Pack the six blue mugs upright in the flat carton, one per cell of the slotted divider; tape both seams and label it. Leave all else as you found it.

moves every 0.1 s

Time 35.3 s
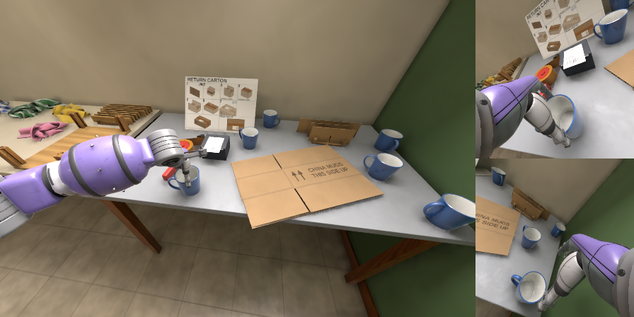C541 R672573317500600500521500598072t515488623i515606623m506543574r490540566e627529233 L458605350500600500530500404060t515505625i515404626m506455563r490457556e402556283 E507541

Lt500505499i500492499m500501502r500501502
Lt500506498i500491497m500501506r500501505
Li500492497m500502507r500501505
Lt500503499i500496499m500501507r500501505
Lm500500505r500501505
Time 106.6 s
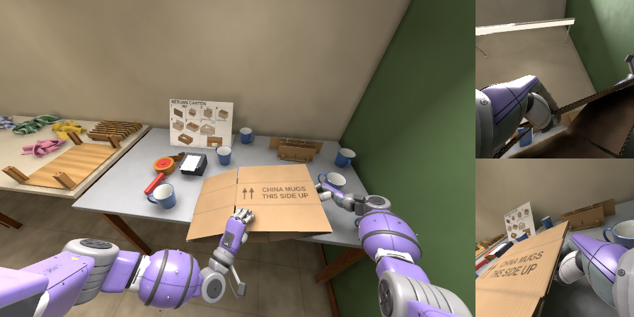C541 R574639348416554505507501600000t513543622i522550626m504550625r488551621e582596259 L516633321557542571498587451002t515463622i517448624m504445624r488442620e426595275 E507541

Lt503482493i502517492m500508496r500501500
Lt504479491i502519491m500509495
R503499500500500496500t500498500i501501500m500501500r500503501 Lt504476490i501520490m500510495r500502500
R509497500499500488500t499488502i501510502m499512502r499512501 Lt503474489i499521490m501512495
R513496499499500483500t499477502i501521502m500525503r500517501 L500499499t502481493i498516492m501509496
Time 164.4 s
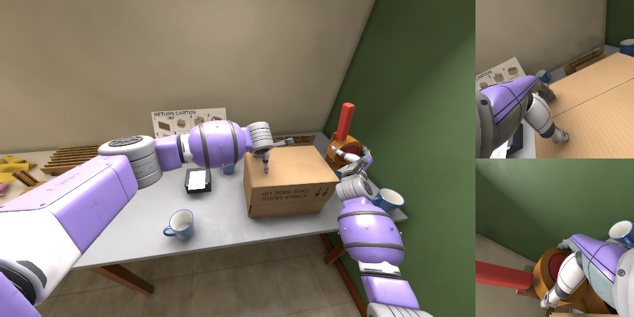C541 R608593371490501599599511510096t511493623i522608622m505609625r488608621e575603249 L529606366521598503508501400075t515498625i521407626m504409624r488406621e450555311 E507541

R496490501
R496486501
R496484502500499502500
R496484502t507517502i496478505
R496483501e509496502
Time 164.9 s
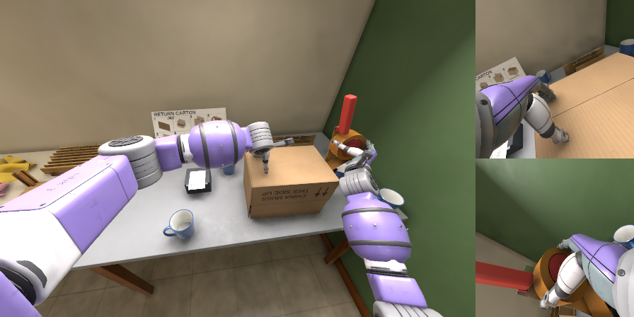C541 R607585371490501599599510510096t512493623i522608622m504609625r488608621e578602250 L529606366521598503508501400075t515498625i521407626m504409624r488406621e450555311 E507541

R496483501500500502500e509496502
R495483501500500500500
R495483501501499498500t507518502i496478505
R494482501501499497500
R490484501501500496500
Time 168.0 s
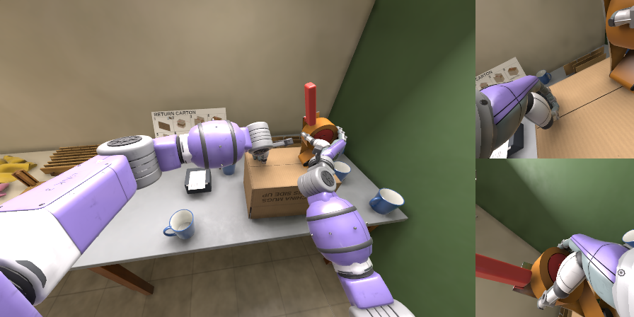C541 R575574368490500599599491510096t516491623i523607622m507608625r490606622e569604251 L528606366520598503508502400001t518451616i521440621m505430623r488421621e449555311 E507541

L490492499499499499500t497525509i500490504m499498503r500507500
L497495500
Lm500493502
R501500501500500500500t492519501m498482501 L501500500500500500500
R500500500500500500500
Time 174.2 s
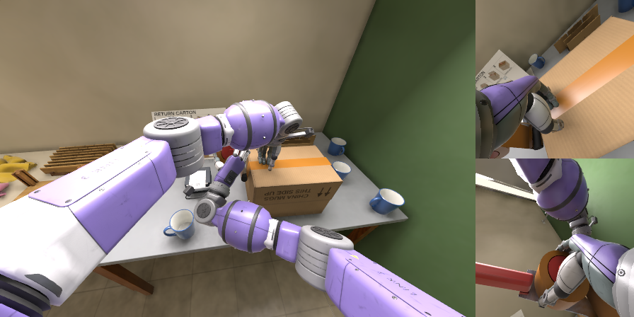C541 R496584361486495599578439508096t515493624i522605623m504606625r486607621e547589279 L533605362492596473509474404030t515476624i521432625m504429626r488430622e475545311 E507541

R512496501511493500500t497517501i497481503r504487503 Lm500498501
R512496501511493500500
R510496502509494500500 Li502483502
R507498502505496499500 Lm500499501
hold
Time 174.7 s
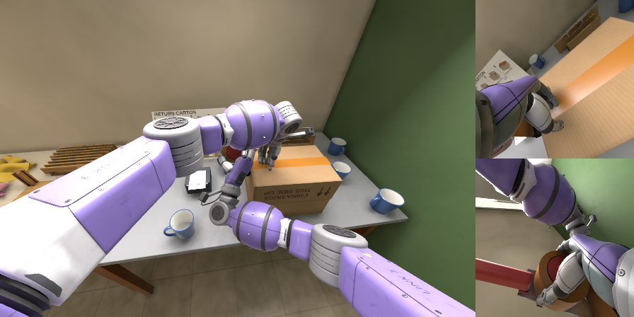C541 R500582360475480595578438507096t519493624i520604623m504605625r487605622e553588279 L534605362492596474509474404031t515476624i521430626m504428626r488430622e475545311 E507541

R503500503 Lm500501500
Rt491518501r505489502 Li502485501
R503500502501501499500 L501510497m500502499
R504500501t490518501i500482504m502486501 L502510495497501500500m500503499 B501499503
R505500500501502498500 L504509493497502500500 B503497506
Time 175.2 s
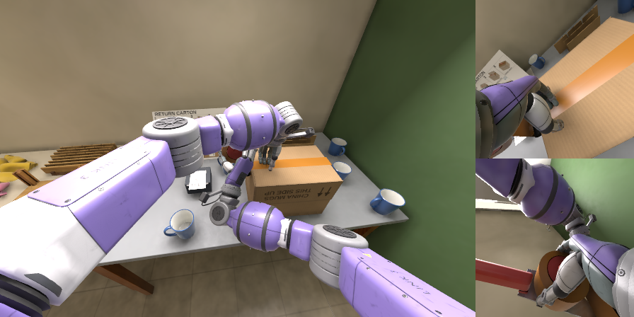C541 R500582360476479595578438506096t519492624i520605623m504605625r487606622e553588279 L534605361493596474508474404032t515476624i521430625m504428626r488430622e475545311 E507541

R507500498500502498500t489518501 L505509491497503501500m500504499 B505495510
R508500497500503499500 L506509489497503501500 B507493513
R509500496501504499500 L507509487498503501500m500505499 B509491517
R509500495501504498500 L507509486498504501500i502486502m500506499 B510490519
R509500493500504498500 L507509485497504501500 B510490521
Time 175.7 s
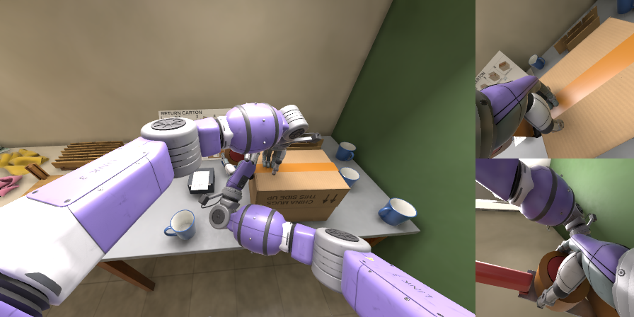C541 R503582356482479596579439502096t517492623i520604624m504604626r488605622e554590277 L537605356491596475502475403031t515476624i521431625m504429626r488430622e474546311 E507541

R509500492500504498500t489519501i501483503m502487501 L506509484497504501500m500506499 B511490521
R509500492500504497500 L506509483497504501500 B511490521
R509500493500505498500 L505509483497505501500m500506498 B511489521
R508501494500505498500 L505509484497504501500 B510490520
R507501493500504498500i498488502r504488503e505500500 L504509485497503501500 B509491518
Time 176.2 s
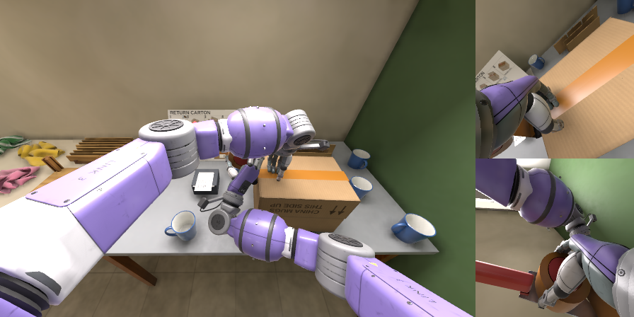C541 R506582352489479597579438496095t515492623i522600625m505604626r488606622e555591275 L540605348489596475495474404030t515476624i521432625m504430626r488430622e472547311 E507541

R507501494500503498500 L503509487498503502500 B508493515
R506501496500503498500 L502509489498503502500i501483501m500506498 B506494513
R505501497 L501509492 B504495510
L500509494 B503497506
Li501482502m500505498
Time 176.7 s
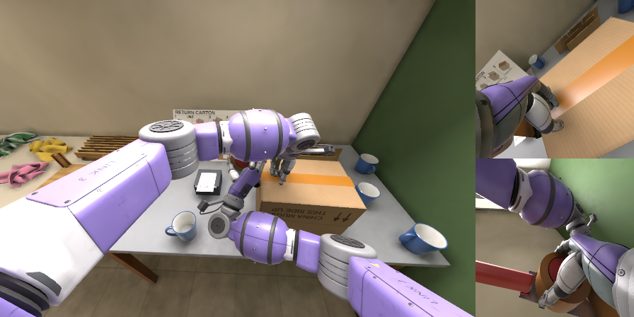C541 R507582349492479597579438493095t515492623i522600625m505604626r488606622e556592275 L541605345488596476491474404029t515476624i521432625m504430625r488430622e472547311 E507541

hold
Li501481502
Li500481502
Lm500497501
R503501502 Lm500496502
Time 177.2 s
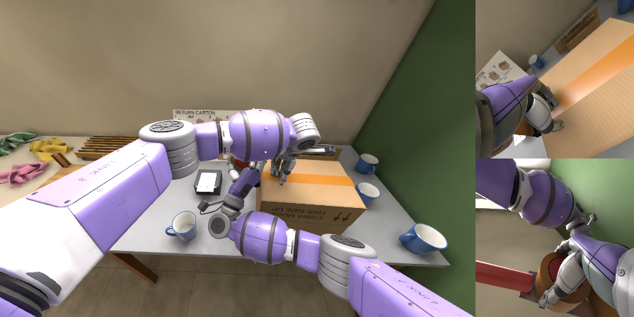C541 R508582349492479597578438493095t514492623i522600625m505604626r488606622e557592275 L542605345488596475491474404029t515476624i521430625m504434624r488430622e472547312 E507541

Rt493518501i498489502m500488501r503487503 Lm500496502
hold
Lm500499500
Li501484502
R502502501500500500500 L501501501500500500500
R504508501500501499500e498506493 L502502500499501500500i501485502
R506513501500502498500e497509489 L503504499498501501500
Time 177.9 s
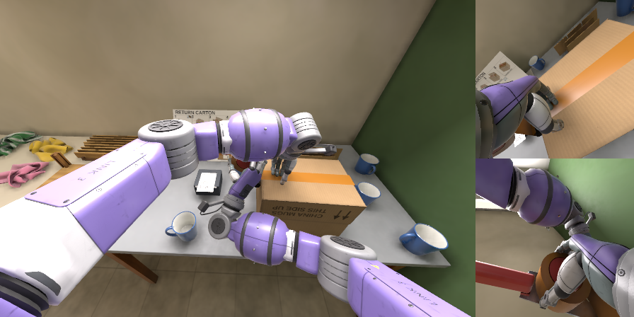C541 R508583349492479597579439493095t513492623i521601625m505604626r487607622e556593274 L542604344489597476490475404033t515476624i521424627m504431625r488430622e472547311 E507541

R504516501499502498500t495518501m500487501r504486503 Li501492500
R501517501499501498500 Li501494500
R500516501 Li501496499
R499515501 Li501497500
R496512501500500501500 Li501498500
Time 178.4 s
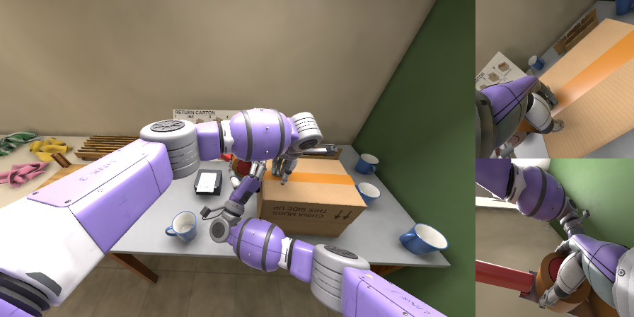C541 R508590349494479598578438492095t514493623i521601625m504604626r487606622e552595271 L543604344488596476490475404033t515476624i521425626m504431625r488430622e473547311 E507541

R493505501500500505500e487498502 Li501498500
R492494501501500511500e486496504 Li501498500
R492487501501500514500t498517501r504485503e487497503 L500498499i501499500
R494489501501500511500e490498502 L502479497
R497493500500500506500 L504460498501500500500i501501500
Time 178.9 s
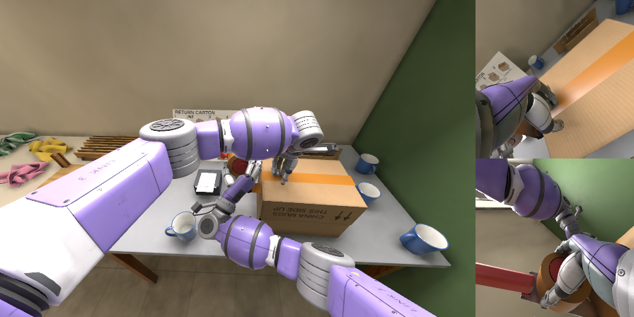C541 R505588349498477597587452491094t511493623i522601625m504604626r487607622e545594272 L543601343488596475491474404033t515476624i522426626m504431625r488430622e473545311 E507541

R499496500t500517501i498489502 L503453501505500497500i500504500
R499499499 L501458503508500494500i499505500
L498460507512500492500
R499500500 L497463509515499491500e480483503
L497465509515499490500e480485503
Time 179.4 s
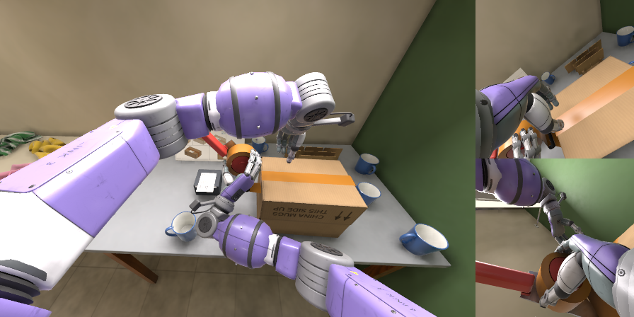C541 R504587350498477597588454491094t513494624i521601625m504604626r487607622e545594272 L543578347499600493489493401030t515476624i521431626m504431625r488430622e466535313 E507541

L497465507514499491500e481487502
Rt499516501m500486501r504484503 L494461504514499493500e482486501
L491454500514500495500e483480500
L488453497513500497500e484478499
L487453495513500498500e486477498
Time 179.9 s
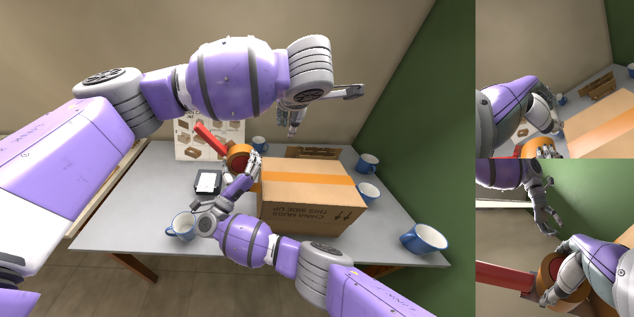C541 R504587350498477597588454491094t514494624i521601625m504604626r487607622e545594272 L540556349511598519490520403030t515476624i521431626m504431625r488430622e457526314 E507541

L486449494513500499500
R499498500500500501500 L482453495512500500500
R496493500500500502500 L470464499509500500500
R493488501501500503500 L458472502507500499500
R491485501501500503500 L452477503507500499500e454493490
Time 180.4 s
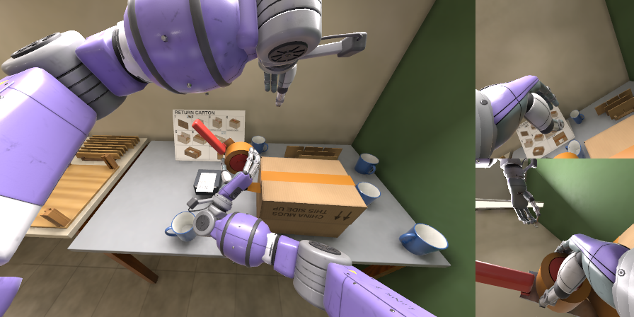C541 R503584350498476597589456491094t514494624i521601625m504604626r487607622e543593273 L526533349513591538491540409030t515476624i521431626m504431625r488430622e443517312 E507541

R492485501500500503500 L453479503506500500500e455494488
R493484500500500504500 L453477503506500500500e455497485
R493484500501500504500 L453480503506500500500e455501483
R493480501501500503500 L450483501505500499500e454502478
R494479501500500502500 L449491500503500500500
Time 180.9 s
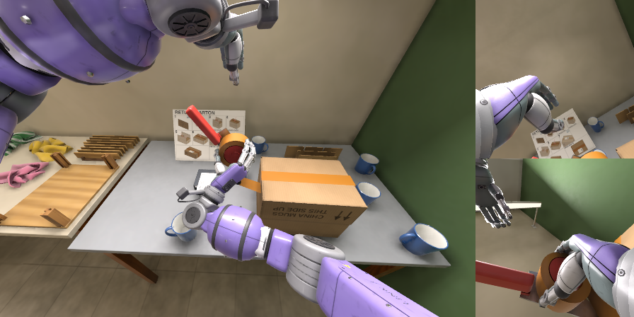C541 R499576350500476597592462491094t514494624i521601625m504604626r487607622e541591275 L500522350514586549491550414030t515476624i521431626m504431625r488430622e418516303 E507541

R495475500501500503500 L449495497
R497474500501500503500 L448499496
R497473500501500503500e499491509 L447501495
R497473501e500488512 L447501495
R497473500500500502500t499516501i497489502m500485501e499489511 L447501495
